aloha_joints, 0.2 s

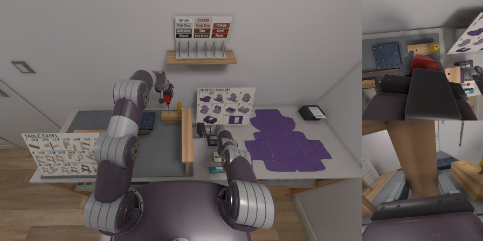R joints 10 116 6 12 -97 -97 -135, 532 -52 123, 1 100 -1, 100 -1 0, 70. L joints -10 54 3 65 6 30 -11, 683 67 317, 45 -13 -88, -28 -96 0, 46. Torso joints 853. Base. Head -1 53. Camera 19 -3 921, 60 -1 -80, -2 -100 0
[-0.176, 0.935, 0.049, 1.142, 0.097, 0.529, -0.183, 0.49, 0.182, 2.022, 0.112, 0.216, -1.701, -1.687, -2.363, 0.74, 0.853, 0.000, 0.000, 0.000, -0.022, 0.925]

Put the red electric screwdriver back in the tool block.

[-0.167, 1.123, -0.002, 0.939, 0.006, 0.584, -0.021, 0.38, 0.182, 2.023, 0.113, 0.215, -1.698, -1.689, -2.366, 0.63, 0.853, 0.000, 0.000, 0.000, -0.022, 0.925]
